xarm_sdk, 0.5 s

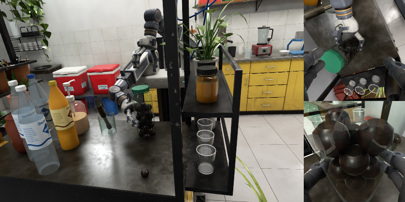R 634 -90 985, 57 74 -34, 79 -61 1, 80, tips 0 -48 145, 12 49 147, -12 49 147. L 509 -83 1206, 31 -18 -93, -71 61 -36, 100, tips 0 59 145, 12 -58 146, -12 -58 146. Camera 1443 102 1404, -91 -17 -37, -14 99 -9
right.set_servo_cartesian([633.6, -89.9, 985.5, 178.7, -69.8, 53.7])
right.set_gripper_position(537)
right.move_thumb(0.0, -47.6, 145.4)
right.move_index(11.5, 49.2, 146.6)
right.move_middle(-11.5, 48.9, 146.7)
left.set_servo_cartesian([508.8, -83.1, 1205.8, -159.1, 3.7, -129.2])
left.set_gripper_position(671)
left.move_thumb(0.0, 58.6, 145.4)
left.move_index(11.5, -58.0, 146.4)
left.move_middle(-11.5, -58.0, 146.4)

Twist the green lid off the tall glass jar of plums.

right.set_servo_cartesian([632.0, -60.5, 979.0, 178.9, -69.7, 55.1])
right.set_gripper_position(439)
right.move_thumb(0.0, -14.9, 139.5)
right.move_index(11.5, 23.4, 144.6)
right.move_middle(-11.5, 22.1, 144.3)
left.set_servo_cartesian([569.7, -89.2, 1189.1, -174.8, 10.1, -173.3])
left.set_gripper_position(668)
left.move_thumb(0.0, 58.8, 145.4)
left.move_index(11.5, -57.7, 146.2)
left.move_middle(-11.5, -57.7, 146.2)
